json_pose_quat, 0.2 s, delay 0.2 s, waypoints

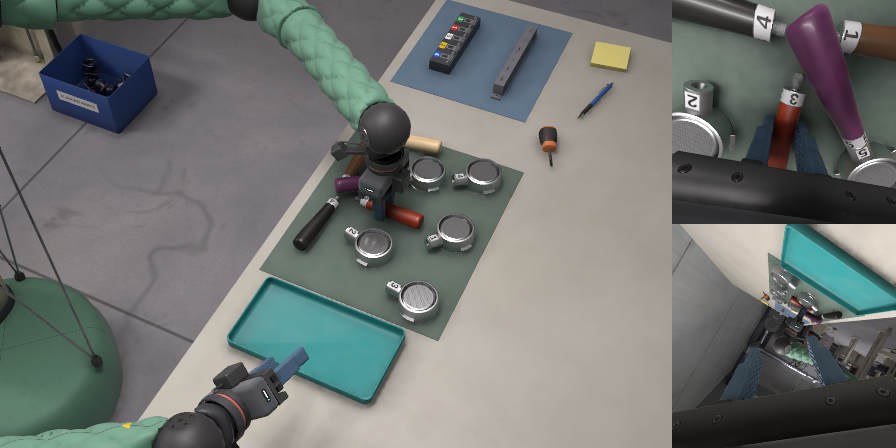R 980 -31 199, 0 94 -34, -70 -24 -67, 54. L 872 427 14, 0 0 -100, -5 100 0, 25. Camera 1434 -529 1291, -37 53 -77, 84 54 -3
{"right": {"position": [0.980, -0.031, 0.199], "rotation": [0.530, -0.758, 0.311, 0.218], "gripper": 0.054}, "left": {"position": [0.872, 0.427, 0.014], "rotation": [0.001, 0.026, -1.000, 0.000], "gripper": 0.025}}

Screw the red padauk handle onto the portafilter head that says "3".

{"right": {"position": [0.981, -0.030, 0.199], "rotation": [0.533, -0.767, 0.292, 0.206]}, "left": {"position": [0.883, 0.422, 0.080], "rotation": [-0.002, 0.026, -1.000, -0.002], "gripper": 0.000}}
